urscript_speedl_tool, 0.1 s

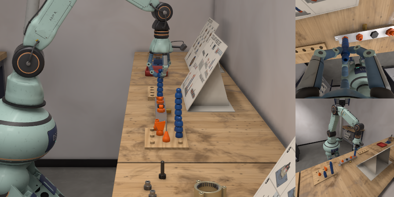R 53 410 1954, -1 100 1, -65 0 -76, 16, tips 0 -14 145, 14 9 145, -15 9 145. Base. Camera 1410, 0 25 97, 100 0 0

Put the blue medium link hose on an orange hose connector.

speedl(in_tool([-0.003, 0.002, 0.022, 0.00, 0.00, 0.00]), a=5)
rq_move(201)
set_thumb([0.000, 0.000, 0.000])
set_index([0.000, 0.000, 0.000])
set_middle([0.000, 0.000, 0.000])
set_base([0.000, 0.000, 0.00])
